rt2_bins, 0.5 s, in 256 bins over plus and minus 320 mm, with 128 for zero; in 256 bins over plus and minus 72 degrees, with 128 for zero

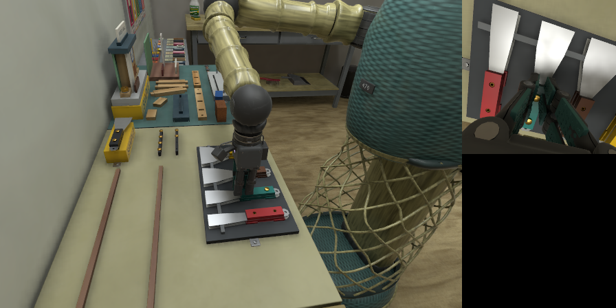R 612 153 52, 0 0 -100, -7 -100 0, 12. Base. Camera 778 635 523, -21 -78 -59, -97 23 4

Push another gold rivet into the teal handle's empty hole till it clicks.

0 128 128 128 128 128 128 239 128 128 128
